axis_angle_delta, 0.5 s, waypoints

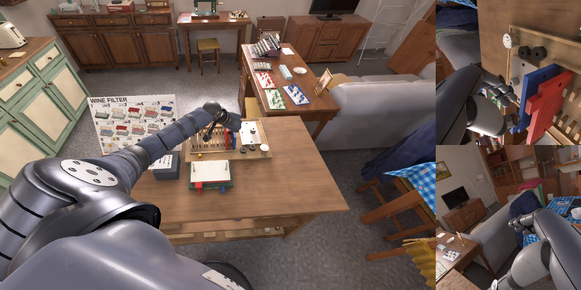R 407 -452 565, 61 63 -48, 78 -59 22, 96, tips 15 -12 123, 21 106 124, 4 106 125, -13 107 122, -28 104 102. L 643 343 181, 53 46 -72, -36 88 30, 15, tips 15 -32 125, 23 -62 126, 6 -62 126, -10 -40 66, -21 -39 60. Base. Head 35 51. Camera 113 43 783, 52 36 -77, 57 -82 0

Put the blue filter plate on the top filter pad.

right position: 0.0 0.0 0.0
left position: 6.1 1.7 -1.8; rotation: -0.75 0.04 0.66 21.7; gripper: 1.6; thumb: 0.0 -0.1 0.0; index: 0.0 0.0 0.0; middle: 0.0 0.0 0.0; ring: 0.0 -0.1 -0.1; little: 0.0 0.0 0.0
base: 0.0 0.0 0.0
